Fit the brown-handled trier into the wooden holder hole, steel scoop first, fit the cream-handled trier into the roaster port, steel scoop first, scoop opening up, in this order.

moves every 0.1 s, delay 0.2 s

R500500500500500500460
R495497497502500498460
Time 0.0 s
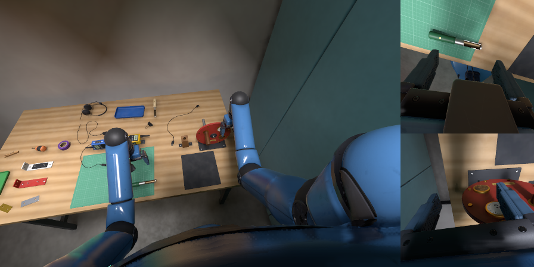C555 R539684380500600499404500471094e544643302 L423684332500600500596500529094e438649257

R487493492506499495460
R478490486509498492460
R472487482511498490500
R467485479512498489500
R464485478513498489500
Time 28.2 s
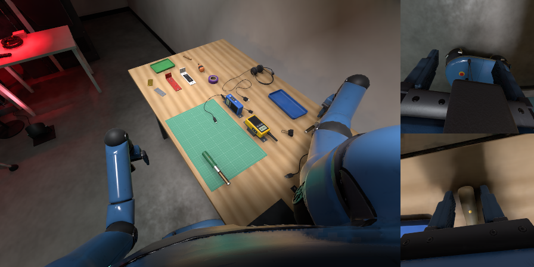C555 R656664386511599507555500416044e598606321 L423684331500600500596500529094e438649257

hold
R500500500500500500492
hold
R500500500500500500492
hold
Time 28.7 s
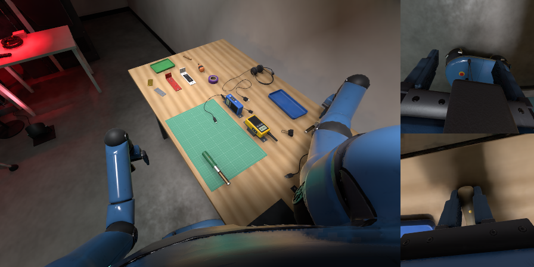C555 R656664386511599507555500416024e598606321 L423684331500600500596500529094e438649257

R500500500500500500492
R500498500
R500489500
R500480500
R500479500
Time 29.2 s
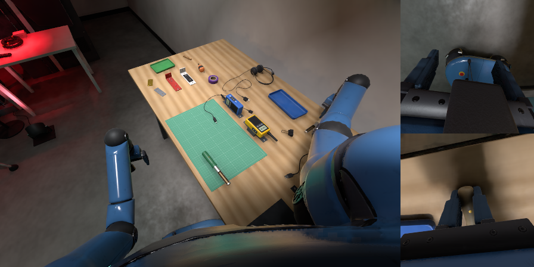C555 R656662386511599507555500416023e598606321 L423684331500600500596500529094e438649256

R500483499
R500490499
hold
hold
hold
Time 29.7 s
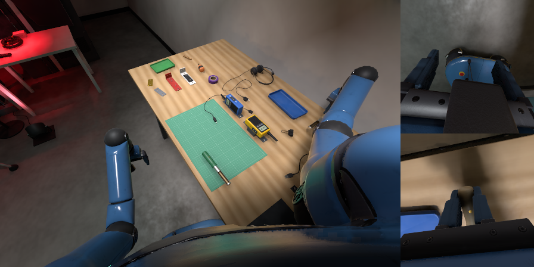C555 R656655386511599507555500416023e598605321 L423684332500600500596500529094e438649257

hold
hold
hold
R499499500
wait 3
R500498499 L500499500
R500495499e500496500 L500496500e500496500
R500492500e500491500 L500491500e500492500
R500487500e500486501 L500487500e500487500
R500483499e500483500 L500484500e500484500
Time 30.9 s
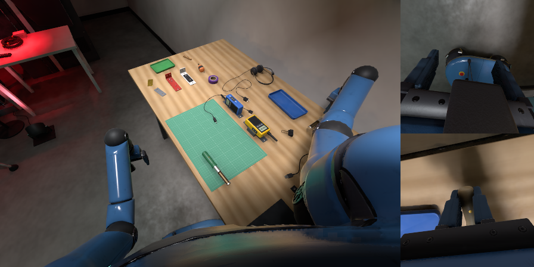C555 R655655386511599507555500416023e598605321 L423684331500600500596500529094e438648257

R500479499e500480500 L500480500e500481500
R500476499e500479500 L500476499e500479501
R500473500e500477501 L500473499e500479501
R500476500e500478501 L500477500e500479501
R499478500e500479501 L499479500e500479501
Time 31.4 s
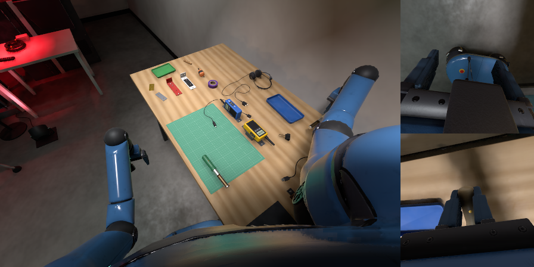C555 R656654386511599507555500416023e598605321 L423683332500600500596500529094e438649257

R499479500e500479500 L500479500e500480500
R500479500e500479500 L500479500e500480500
R500480499e500479500 L500480500e500480500
R500480499e500479500 L500480500e500480500
R500478499e500479500 L500479500e500480500
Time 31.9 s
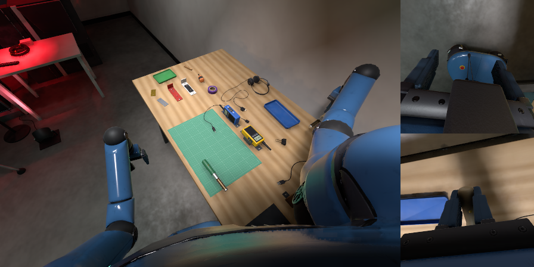C555 R655653386511599507555500416023e598604321 L423682332500600500596500529094e438648257

R500479500e500479500 L500479500e500480500
R500481500e500479500 L500481499e500480500
R500479500e500479500 L500480499e500480500
R500479500e500479500 L499480500e500480500
R499478499e500479500 L499479500e500480500
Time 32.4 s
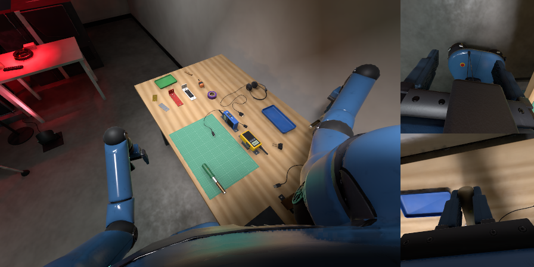C555 R656654386511599507555500416023e598604321 L423683331500600500596500529094e438648257

R499479499e500479500 L500480500e500479500
R500479500e500478500 L500479500e500479500
R500479500e500478501 L500479499e500480500
R500478500e500479500 L500479499e500480500
R500479499e500479500 L500479500e500480500
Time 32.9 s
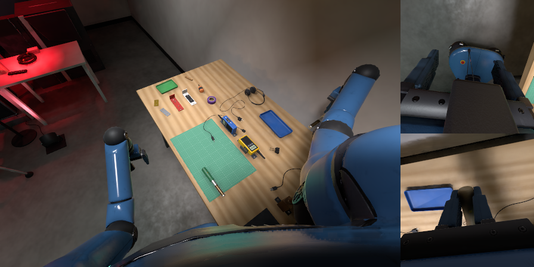C555 R656654386511599507555500416023e598604321 L423683332500600500596500529094e438648257

R500479499e500479500 L500479500e500479500
R500478500e500478500 L500478500e500479500
R500479500e500479500 L500479500e500479500
R499479500e500479500 L500480500e500480500
R499480499e500480500 L500481500e500480500
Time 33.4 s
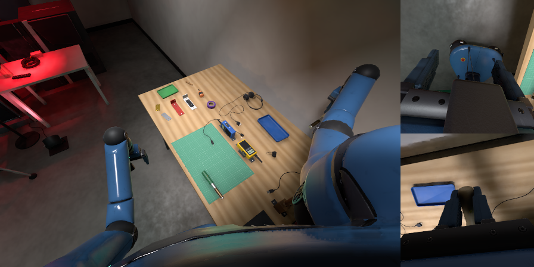C555 R656653386511599507555500416023e598605321 L423682332500600500596500529094e438649257

R500480499e500479500 L500480499e500480499
R500482499e500479500 L500481499e500480499
R500484500e500480500 L500485500e500480498
R500489500e500485500 L500490500e500486499
R500493500e500492500 L500494499e500493499
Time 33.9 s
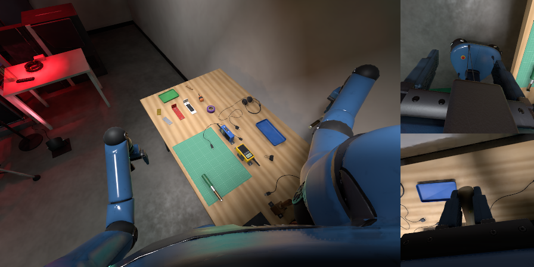C555 R655654386511599507555500416023e598604321 L423683332500600500596500529094e438648257

hold
hold
hold
B501502498
B502506492
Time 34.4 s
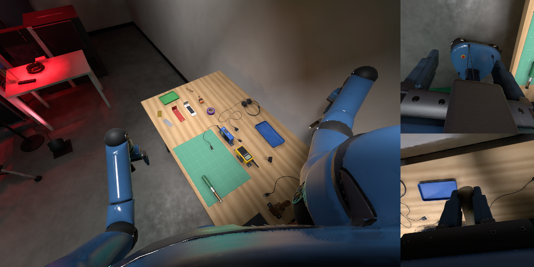C555 R656655386511599507555500416023e598605321 L423685331500600500596500529094e438649256

L499499500 B504511483
B505517475
B507522468
B510527461
B512531454
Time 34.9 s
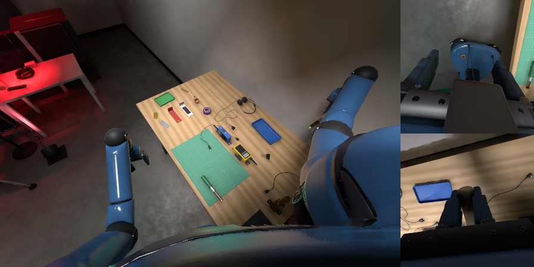C555 R655656386511599507555500416023e597605322 L423684331500600500596500529094e438649256

B513535447
B515539441
B517542436
B518545431
B519548427
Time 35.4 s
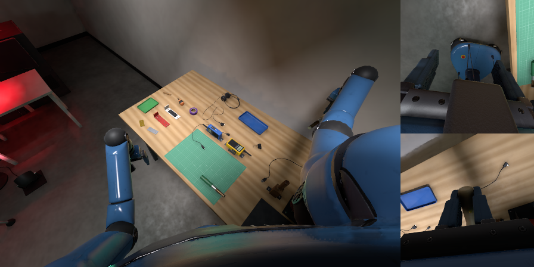C555 R655655386511599507555500416023e598605321 L423684332500600500596500529094e437649257

B520551424
B521552422
B521553420
B522553419
B522553418
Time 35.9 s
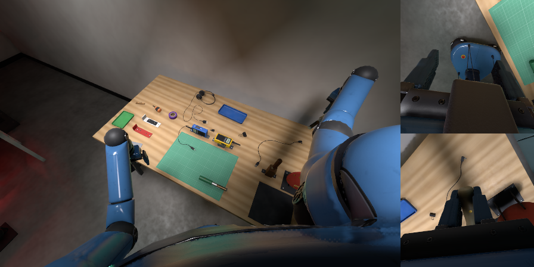C555 R656655386511599507555500416023e598605321 L423684332500600500596500529094e438649257

B522553419
B521552421
B520550423
B519549426
B518547430
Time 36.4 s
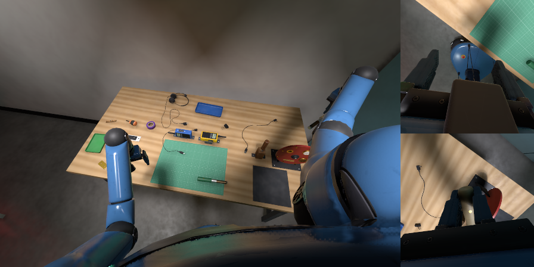C555 R656655386511599507555500416023e598605324 L423684332500600500596500529094e440649255

B517544434
B516540439
B514536445
B512532451
B510528458
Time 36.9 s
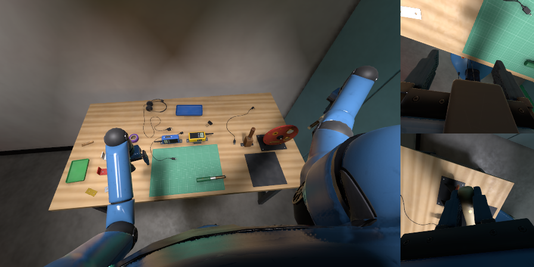C555 R656655386511599507555500416023e599605323 L423684332500600500596500529094e440649256

B508523465
B506518472
B504514480
B503509488
hold
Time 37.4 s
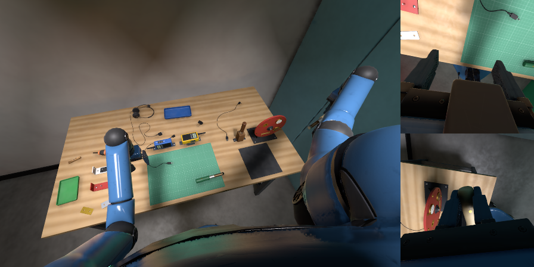C555 R656655386511599507555500416023e598605321 L423684332500600500596500529094e438649257

hold
R501501500
hold
hold
hold
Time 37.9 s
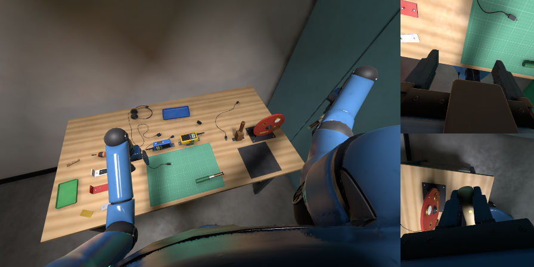C555 R655655386511599507555500416023e598606321 L423684331500600500596500529094e437649256

hold
hold
hold
hold
R497502498500505500500
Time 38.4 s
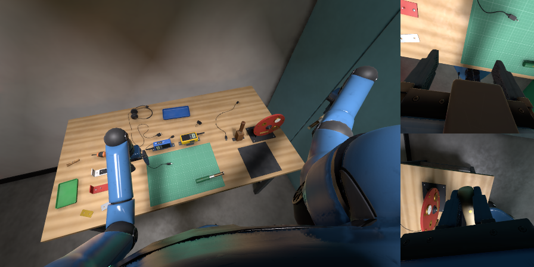C555 R656655386511599507555500416023e598606321 L423684332500600500596500529094e438649257

R493505495499510501500
R490508494499514501500
R488509493499516501500
R487510493498517501500
R488510493498517501500
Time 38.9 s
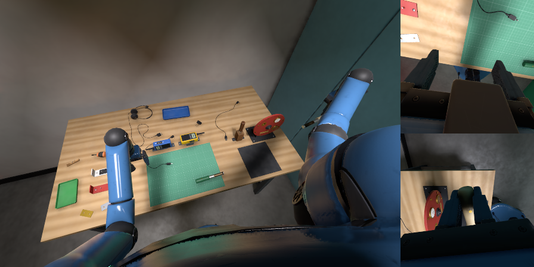C555 R652658384511599504540500408023e596609320 L423684332500600500596500529094e438649257

R487511492498517501500
R487511491499517501500
R485512491499518501500
R484513491498518501500
R484513491498517502500
